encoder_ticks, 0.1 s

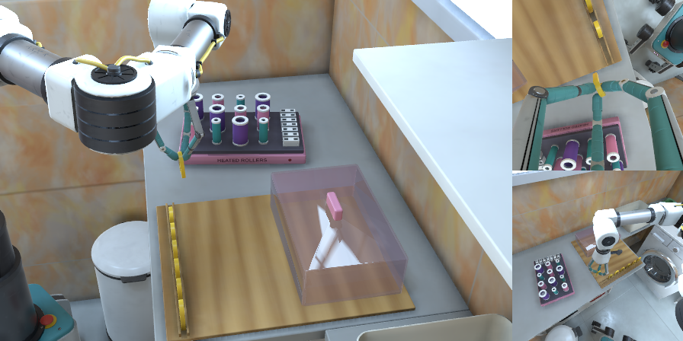R joints 89 91 -92 125 -92 86 121, 331 -361 958, 1 1 -100, -5 100 1, 8, tips 0 -9 199, 11 6 200, -9 5 198. Torso joints 385. Base. Camera -328 -1226 1678, 58 57 -58, 71 -71 0
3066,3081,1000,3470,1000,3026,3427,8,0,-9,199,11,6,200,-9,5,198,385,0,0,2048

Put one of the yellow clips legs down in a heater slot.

3075,2987,1011,3370,1015,3024,3284,0,0,-6,198,4,0,198,-6,7,198,386,0,0,2048
